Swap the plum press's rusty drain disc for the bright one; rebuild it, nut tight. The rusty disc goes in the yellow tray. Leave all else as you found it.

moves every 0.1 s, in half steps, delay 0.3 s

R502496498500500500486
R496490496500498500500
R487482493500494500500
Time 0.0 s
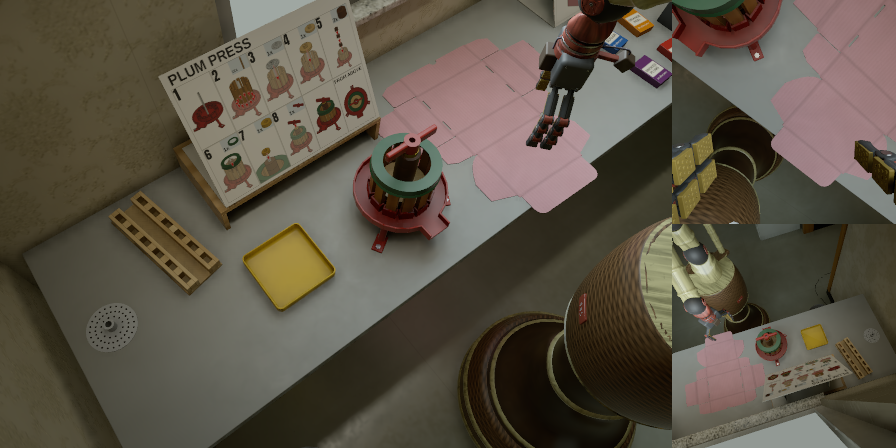C561 R601693419500600500520500598132e652555359

R468466488500488500500
R447450480500480500500
R427440474500472500500
R414440470500468500500
R404448467498468502500
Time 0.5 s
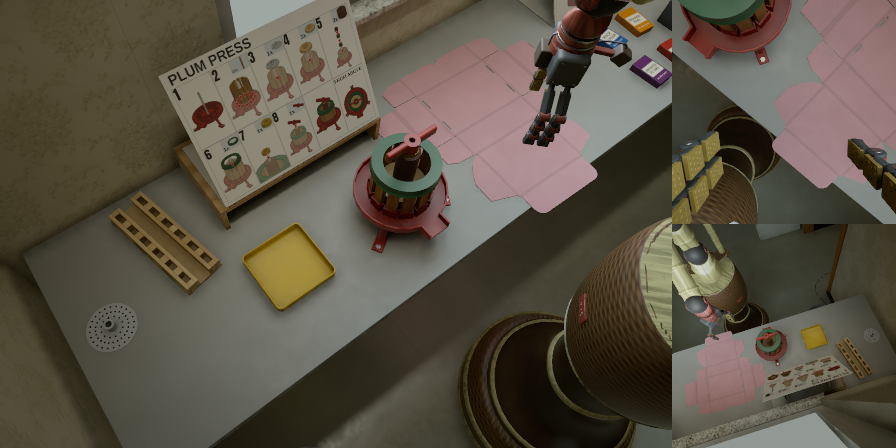C561 R597689417500600500514500599118e652554358

R399462465498468502500
R395474466498468500500
R393482466500468500500
R397488465500470502500
R406490467498472502500
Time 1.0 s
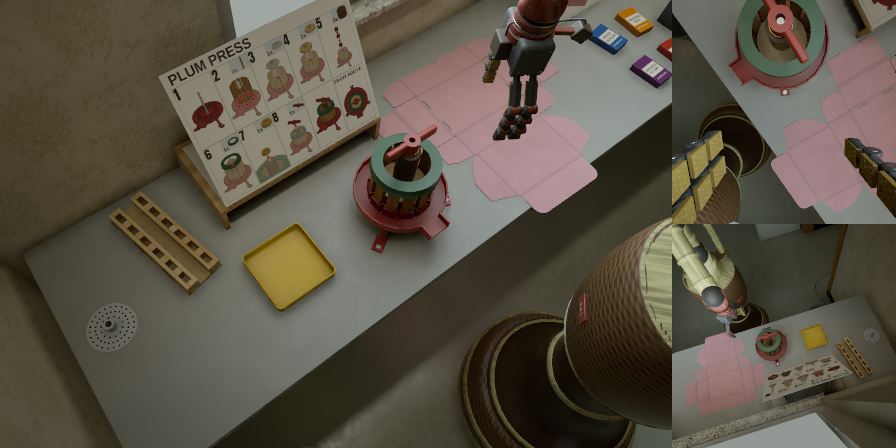C561 R572676410500600501486499599118e646554355

R425492474498478502500
R450494484498486502500
R475496491500492502500
hold
hold
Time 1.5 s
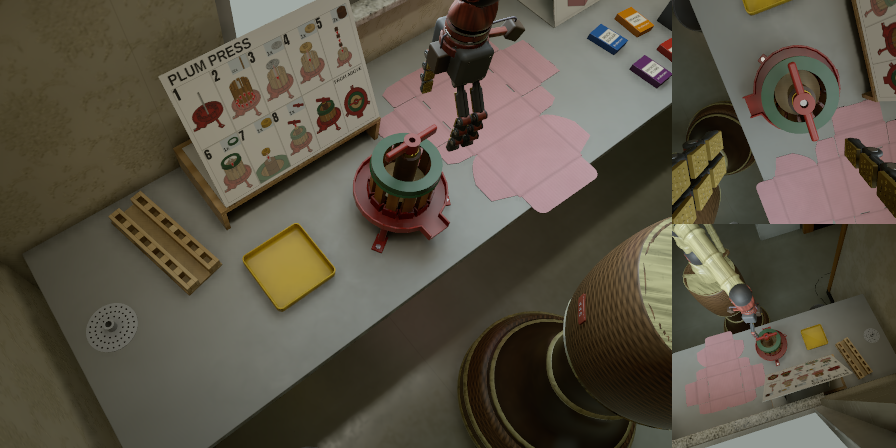C561 R547674402501600500462500592118e631559357

hold
hold
hold
hold
R504494500
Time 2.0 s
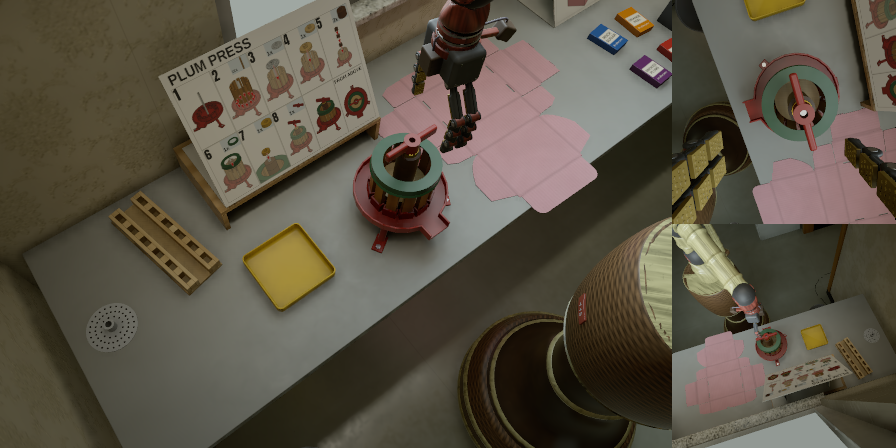C561 R546674401500600500460500592118e630559357

hold
hold
hold
R502498498498500502500
R502498498497500506500
R502496498495500513500
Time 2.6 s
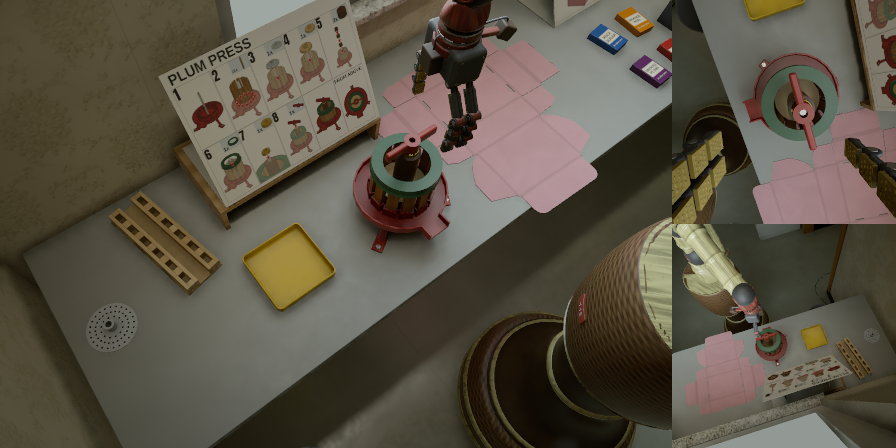C561 R546673401500600500460500592118e630559357

R500496500491500523500
R502496498486500532500
R502496500487500530500
R502496500492500521500
hold
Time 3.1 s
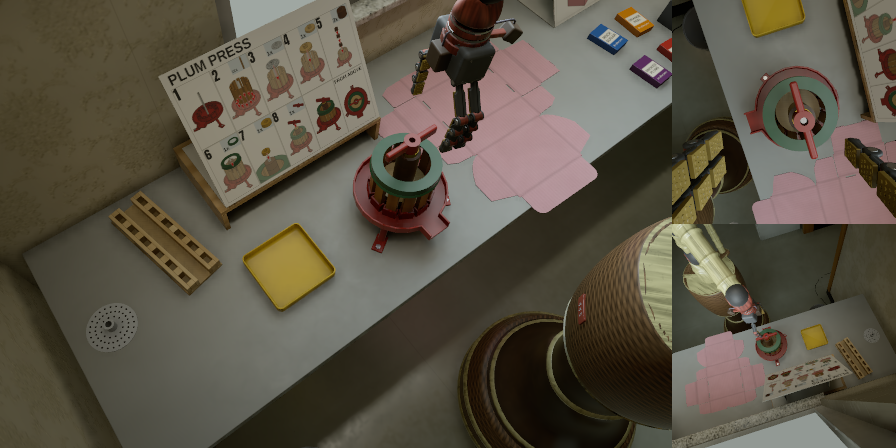C561 R546674401489599495460500592118e634558357

hold
hold
hold
hold
hold
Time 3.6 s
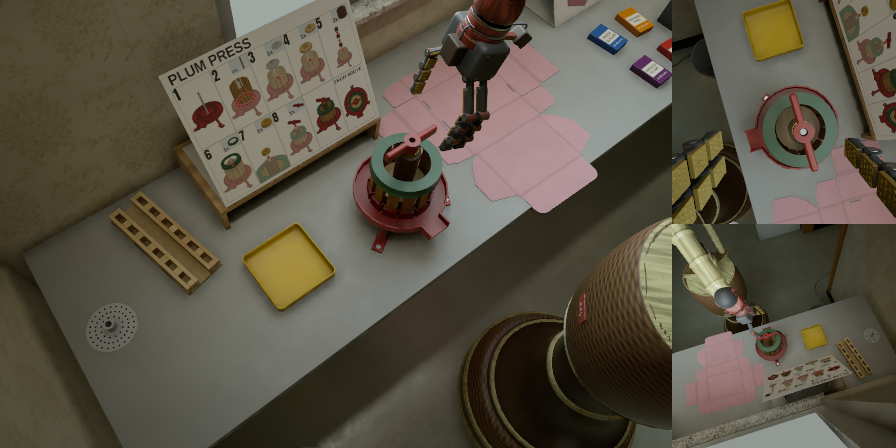C561 R546674401477597490460500592118e639556357

hold
R504496498
hold
hold
hold
hold
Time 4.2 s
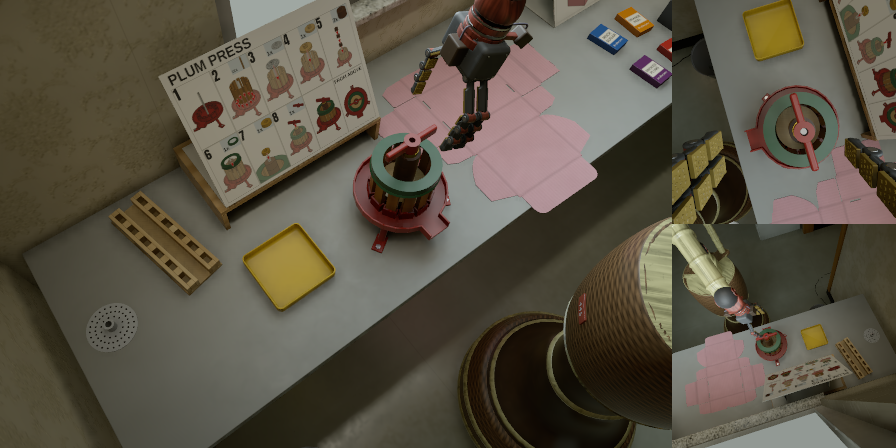C561 R546673401477597490460500592118e639556357

R504496500 B501500500
R506496501 B502501500
R508496501 B502502500
R508498501 B503502500
R512498501 B504502500
R512498503 B505503500
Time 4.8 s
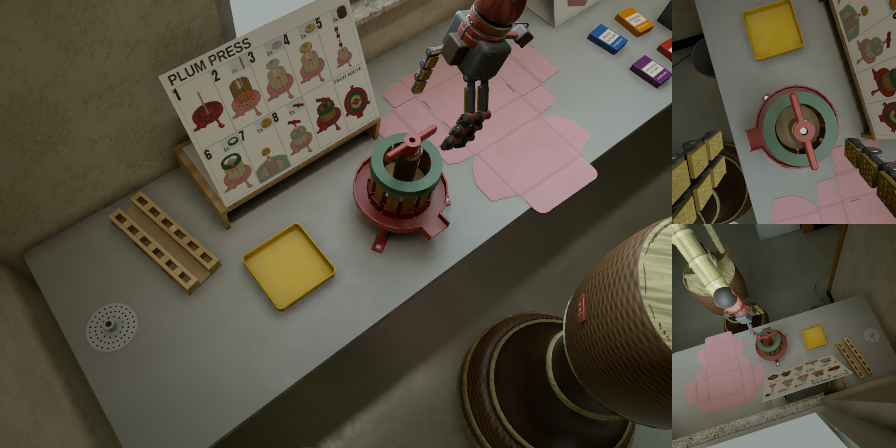C561 R546673401477597490460500592118e639556356

R514498502 B506504500
R517496504 B506504500
R519496504 B507504500
R519494504 B508504500
R519496506 B509505500
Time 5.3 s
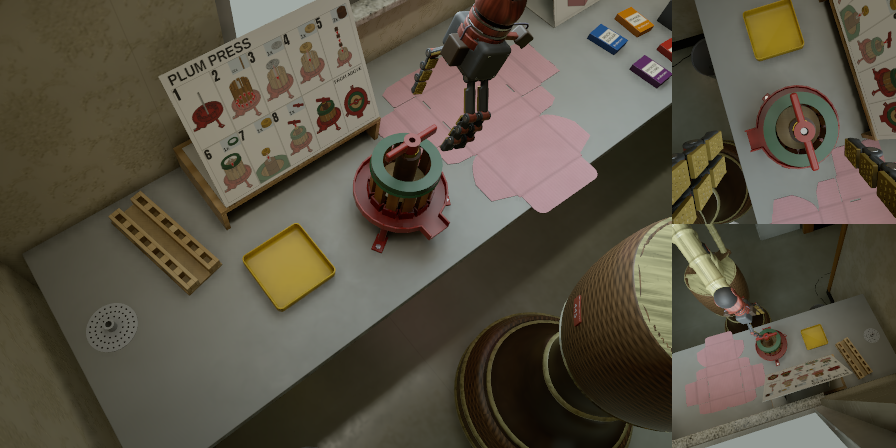C561 R546673401476597490460500592118e638556356

R521498506 B509506500
R525498505 B510506500
R527496505 B511506500
R527496507 B511507500
R527496509 B511507500
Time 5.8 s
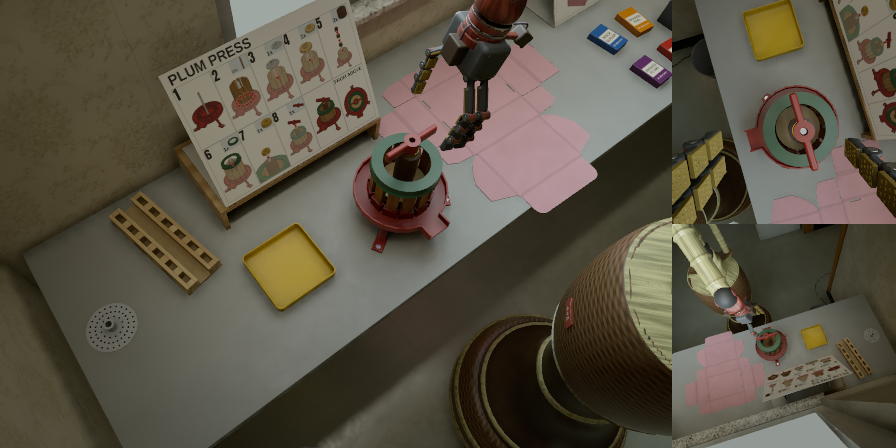C561 R546673401476597490460500592118e636555353

R529496507 B512507500
R529496507 B513508500
R529498509 B513508500
R531498509 B514508500
R533498508 B514509500
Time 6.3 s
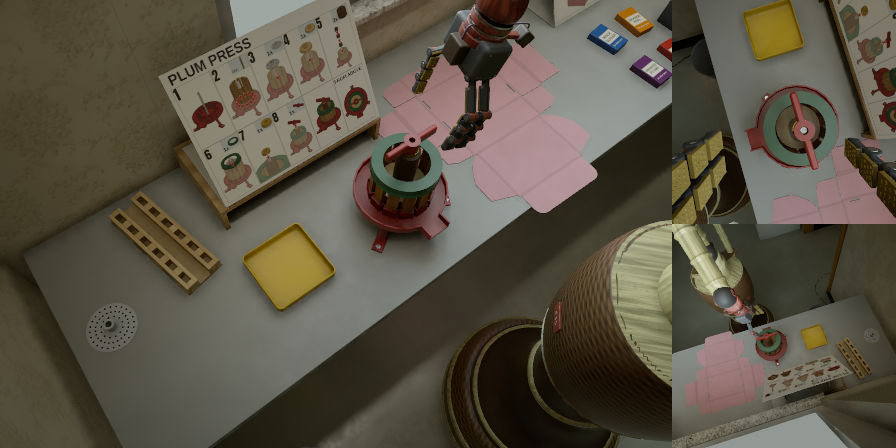C561 R546673401476597490460500592118e633554350

R533496510 B515509500
R533496510500500500500 B515509500
R533496510 B515509500
R535498510 B515509500
R535496510 B515509499
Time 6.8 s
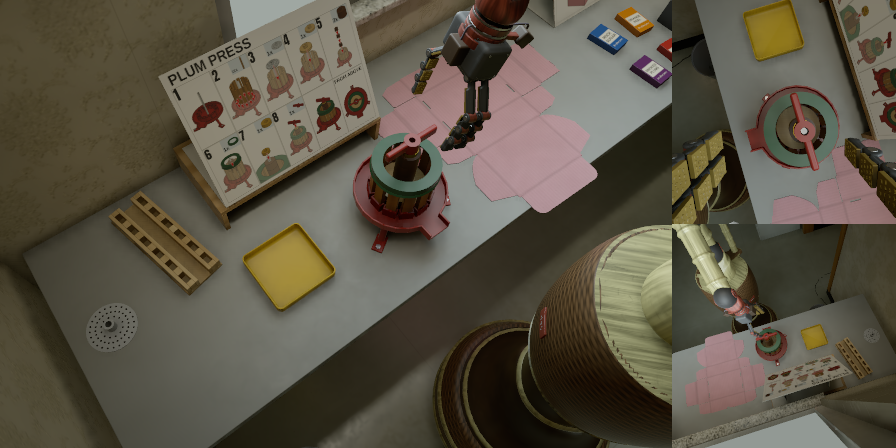C561 R546673401476597490460499592118e628553346

R535496510 B515509499
R535498510 B516509500
R535498510 B516509500
R533498510 B516510500
R535496510 B515510500
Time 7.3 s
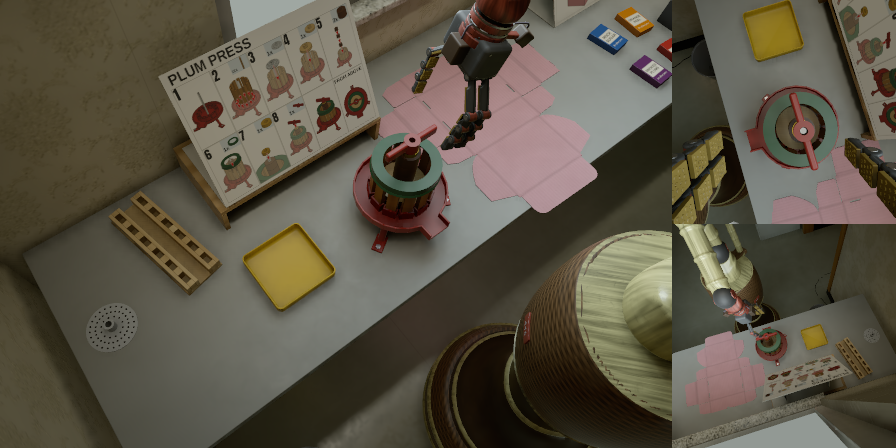C561 R546673401476597490460500592118e625552343

R535496508 B515509500
R535496508 B515509500
R535496510 B516509500
R533498510 B515509500
R533498508 B515509500
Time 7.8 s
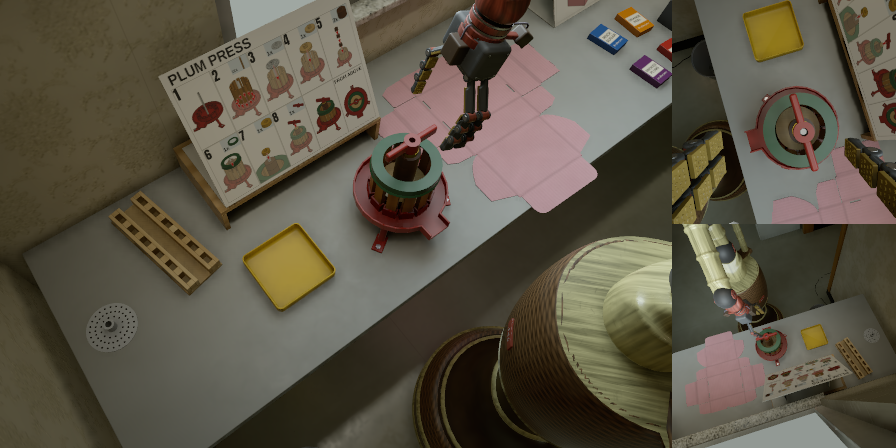C561 R546673401476597490460499592118e618551338

R533498508 B514509500
R533496508 B514508500
R531496509 B514508500
R529496509 B513508500
R527498507 B512508500
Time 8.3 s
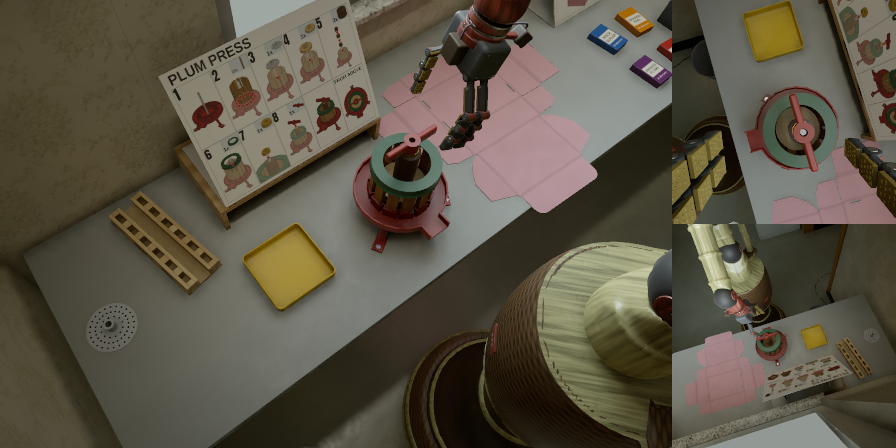C561 R546673401476597490460500592118e613551335

R529498505 B512507500
R529496507 B512507500
R525498507 B511507500
R525498505 B511507500
R523498503 B510506500
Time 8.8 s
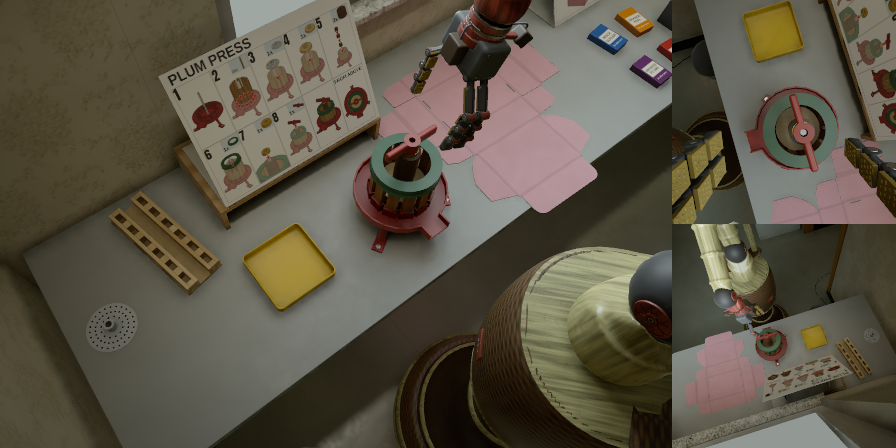C561 R546673401476597490460499592118e608551332

R521496504 B509505500
R521496506 B508505500
R521496504 B508505500
R516496502 B507504500
R514496502500500500500 B507504500
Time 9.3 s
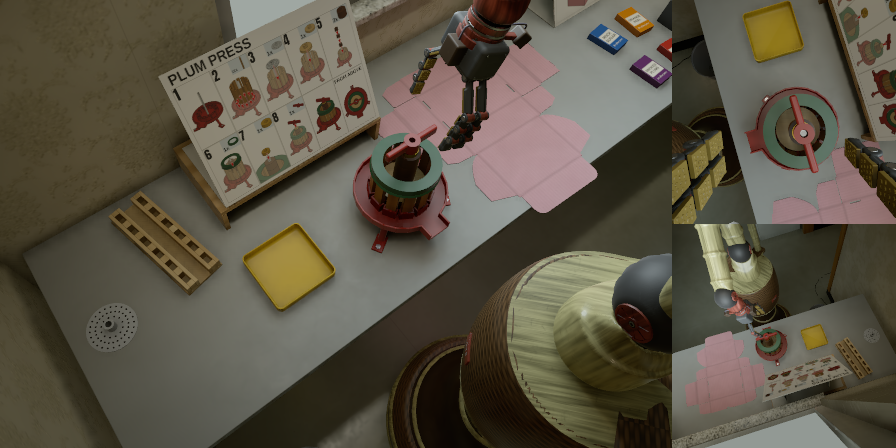C561 R546673401476597490460500592118e604551330

R513496505 B506503500
R510498503 B505503500
R510498501 B504502500
R510496499 B503502499
R508496499 B502501500
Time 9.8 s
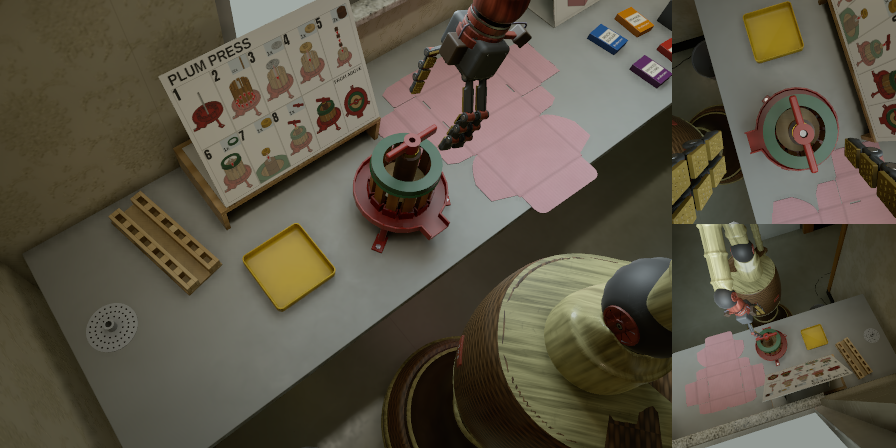C561 R545673401476597490460500592118e600551329

B501501500
hold
hold
R502500496500504498500
R499504492500510498500
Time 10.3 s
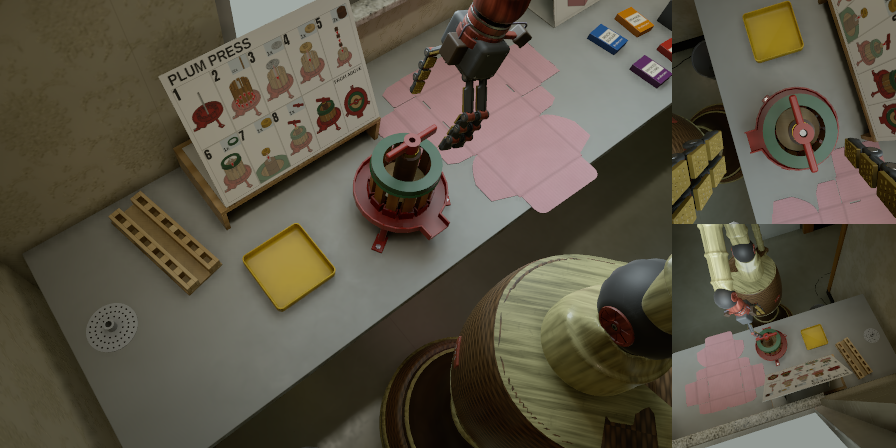C561 R546673401476597490460500592118e599551328

R498512486500518496500
R496518482501526492500
R496524478501532490500
R495526476501534488500
R495528476499536488500
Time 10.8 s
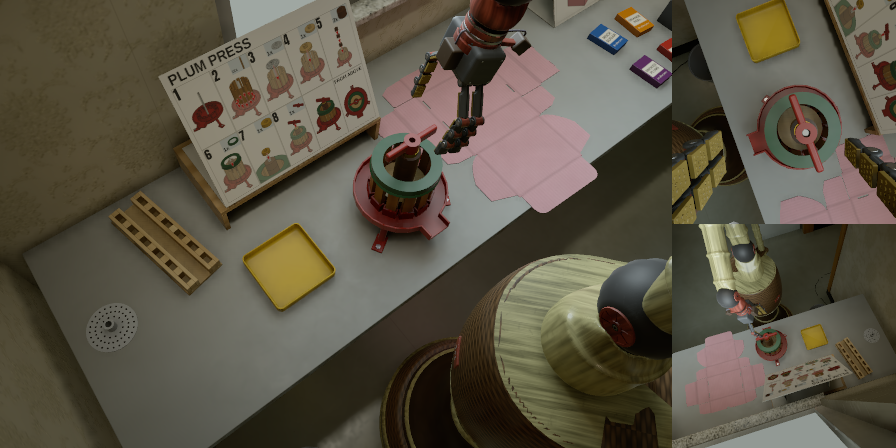C561 R545676399479597492472501596118e599551327

R495528476499536490500
R496528478501536490500
R495528476501536488500
R495528476501536488500
R495526476499536490500
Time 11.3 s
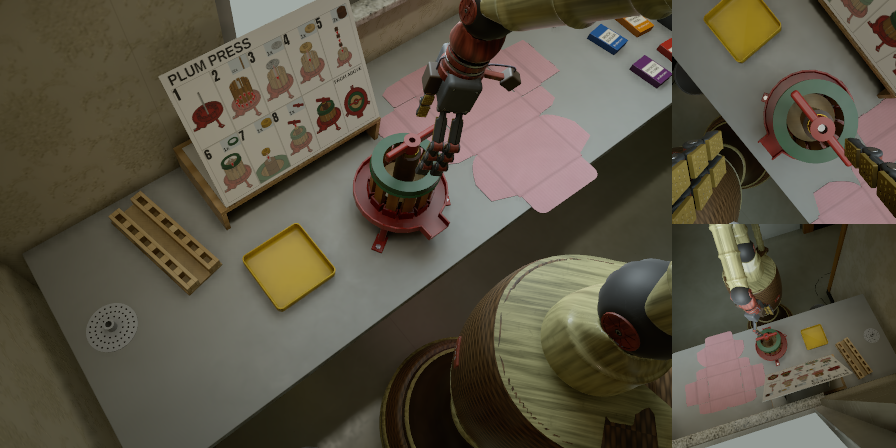C561 R543684394487599498504503600118e597551326

R494526479499534490500
R496530478499534490500
R498538482501528490500
R500544486499520494500
R499538492500510498500
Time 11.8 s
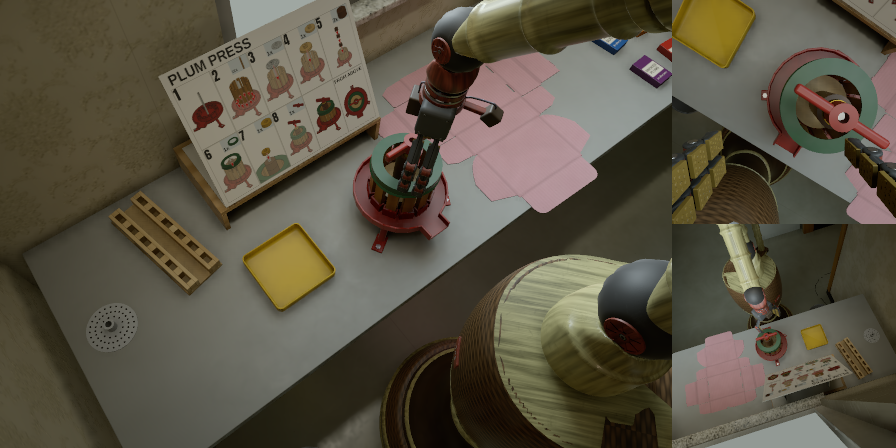C561 R541691389496600500533501594118e593552328

R502528500500504500500
R510514519
R514504539
R495498561
R470496568
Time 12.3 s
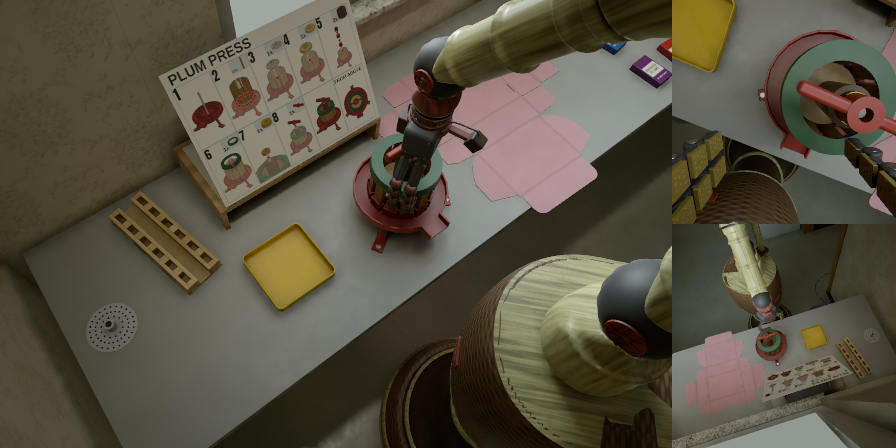C561 R541701387500600500545500589118e587555334

R439496551
R424496519
R428496472
R447494438
R487494419
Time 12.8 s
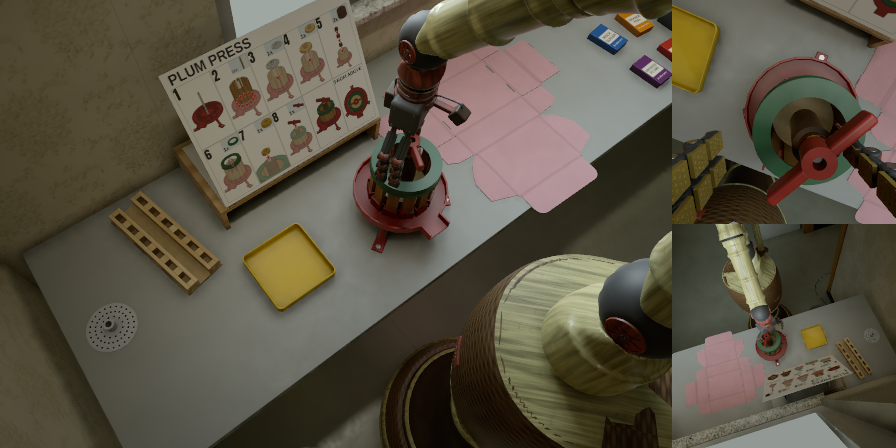C561 R534702401500600499545501589118e582559343

R525494421
R562496445
R580496477
R579498519
R558498554
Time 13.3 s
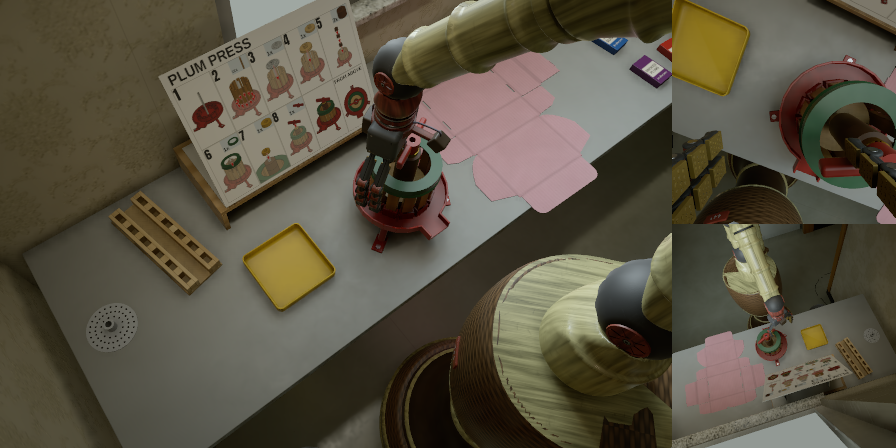C561 R528701386500600501545499590118e580557336

R519498576
R481498579
R446496558
R425496527
R425496480
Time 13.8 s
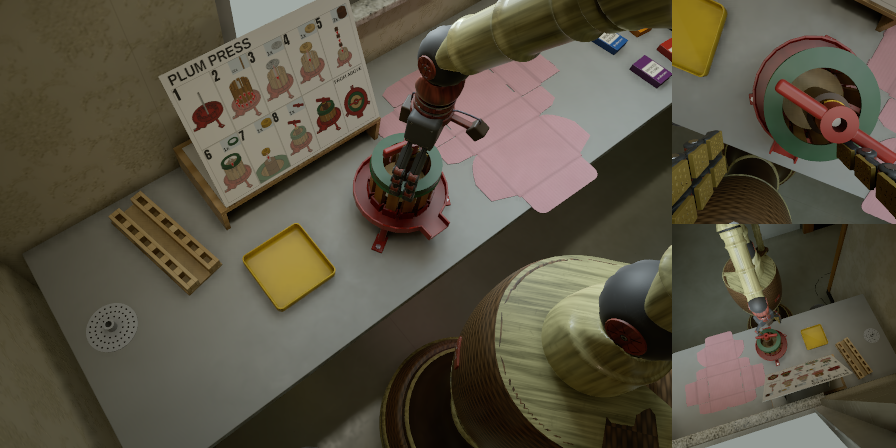C561 R540701397500600499545501589117e584557340

R440496449
R469494455
R490494479
hold
hold
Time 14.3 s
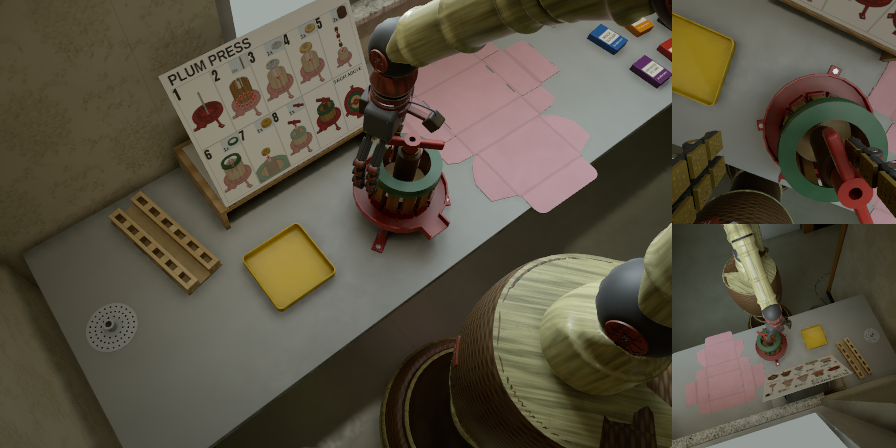C561 R524701395501600500545499589118e577559341

hold
hold
R500498496
hold
R500498498
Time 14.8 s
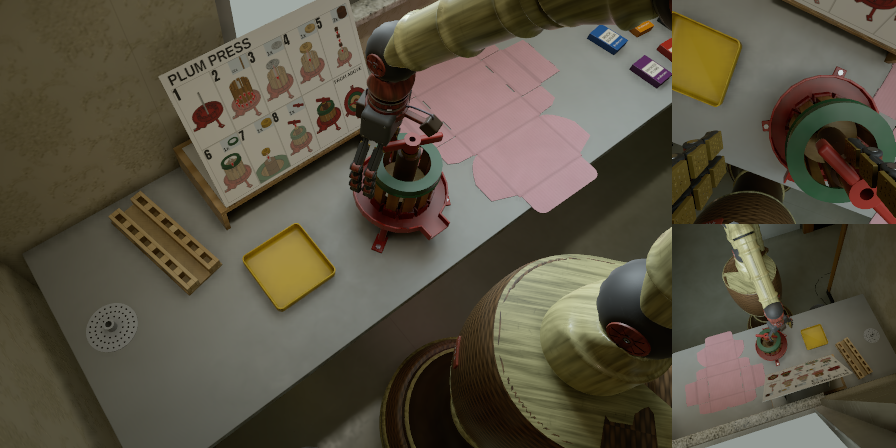C561 R524701395500600500545500589118e577559341

R500496498
hold
hold
R514496464
R531496434
R559496433
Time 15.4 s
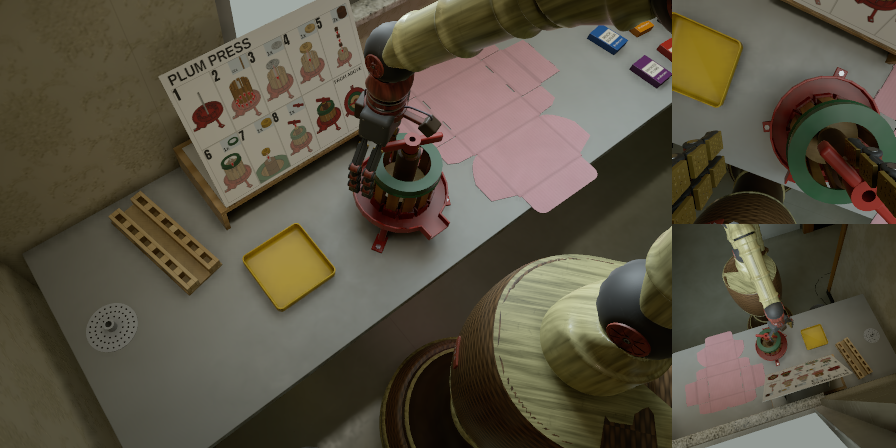C561 R523701394500600500545500589118e577559341

R578494463
R580496509
R562498549
R527500575
R491498582
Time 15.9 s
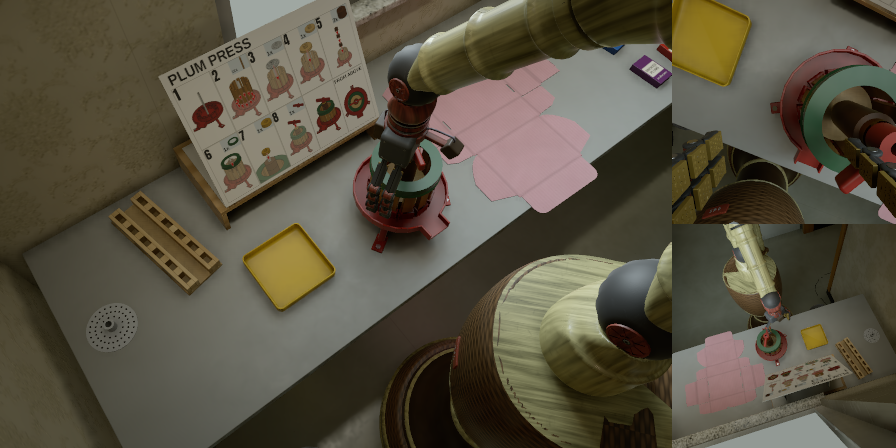C561 R535701384499600501544500590118e587555333

R451496564
R422496537
R420498487
R436496449
R473492423
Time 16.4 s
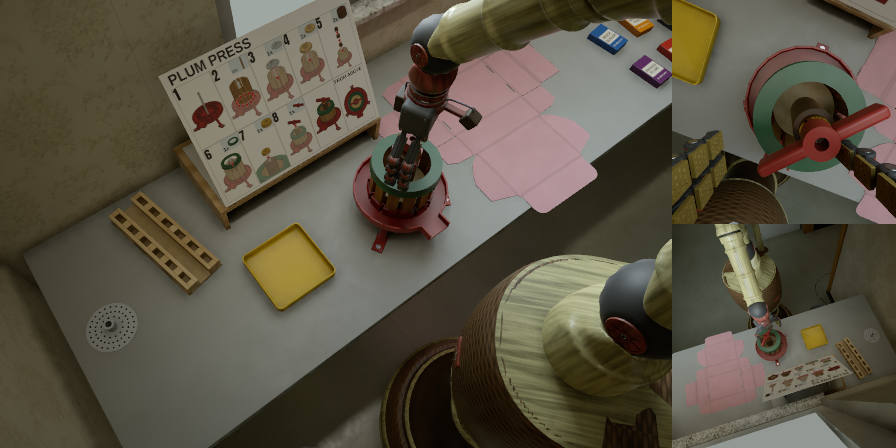C561 R537701400499600500545501589117e583558341

R511492416
R549494434
R572494464
R579498505
R569498540
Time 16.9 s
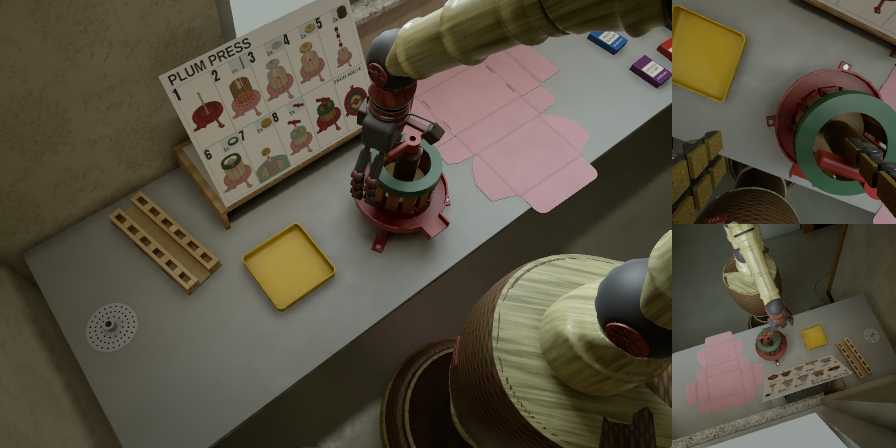C561 R526701387500600501545499589118e582557335

R536498568
R499498581
R456498570
R427496545
R419498497
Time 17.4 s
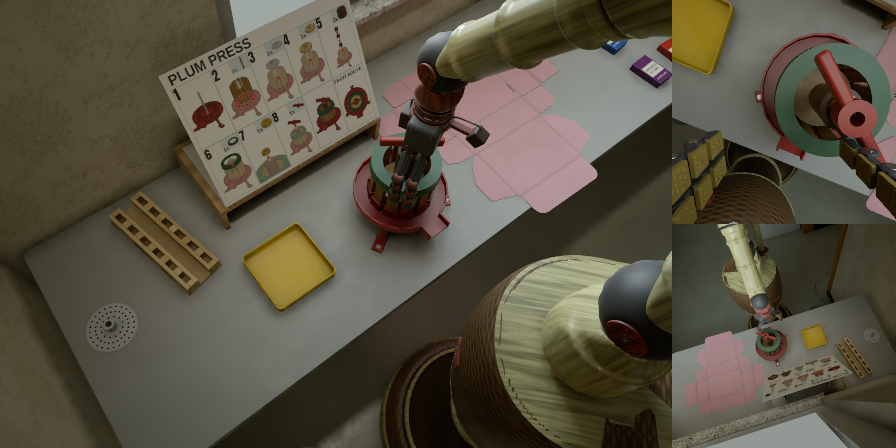C561 R541700393499600500545501589117e586557338

R432496455
R465494425
R500492415
R542494429
R569494456
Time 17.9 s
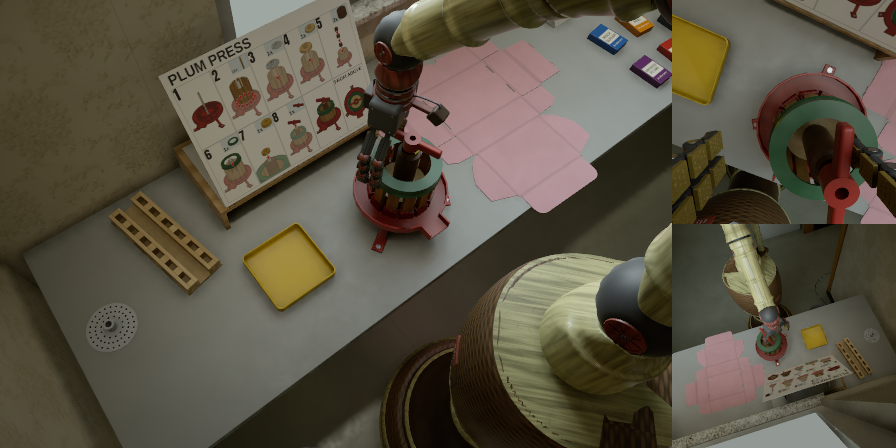C561 R525701396501600500545500589118e578559340

R582496499
R573498536
R542500566
R505500580
R464498571
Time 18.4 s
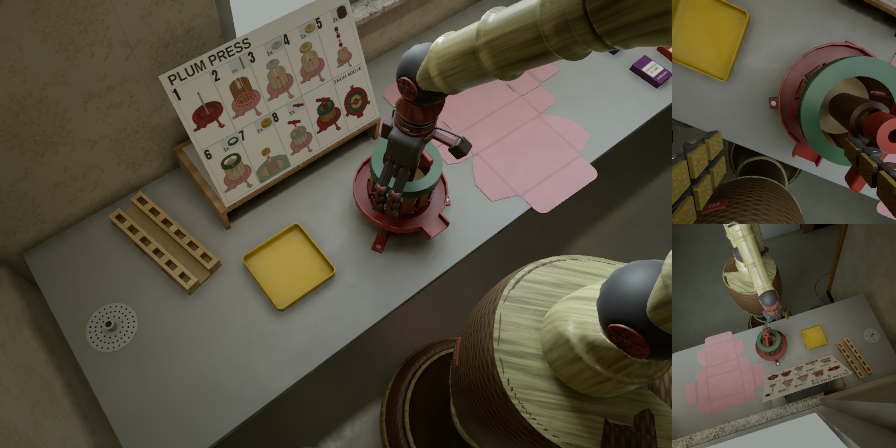C561 R538700386499600501544500590117e588555333

R435496552
R428496518
R443496492
R472494483
hold
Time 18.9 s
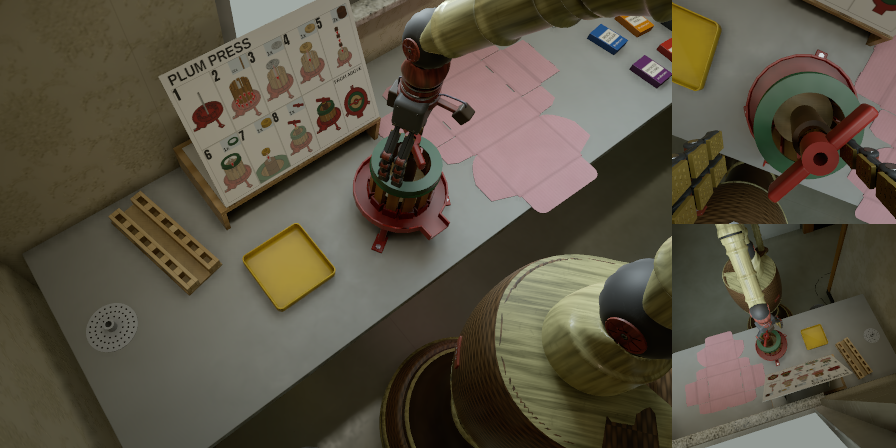C561 R535700401500600499545501589118e582559342

hold
hold
hold
hold
R508496503500502500460
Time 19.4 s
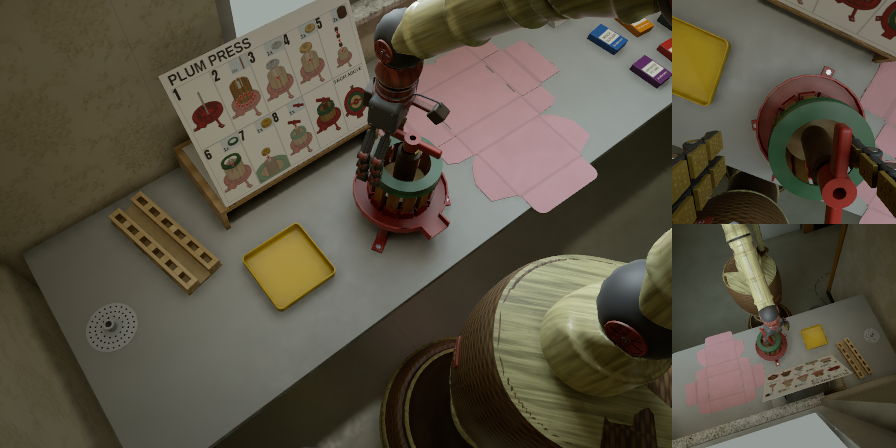C561 R527700400500600500545500589118e578560343

R519494508500502500460
R526492515500504500460
R528490517500506500500
R530490519
R530490519502504500460
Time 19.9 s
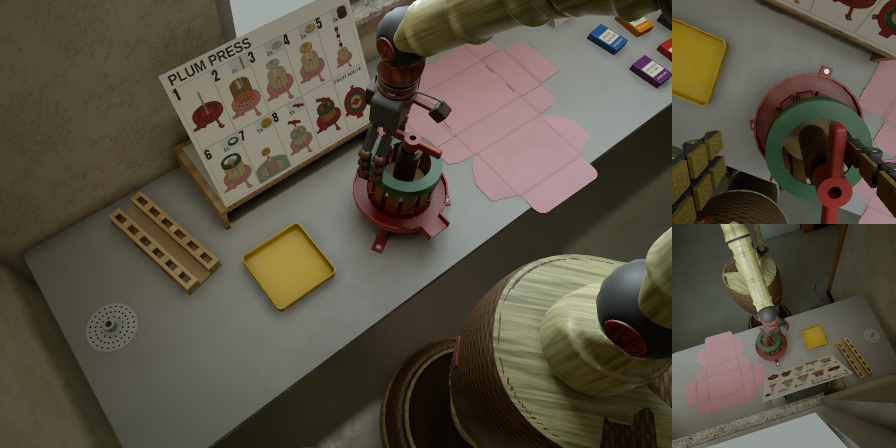C561 R528700401500600500545500589118e579560343

R530492517502506500460
R532490512500506500460
R527490503500502500460
R522490497500500500465
hold
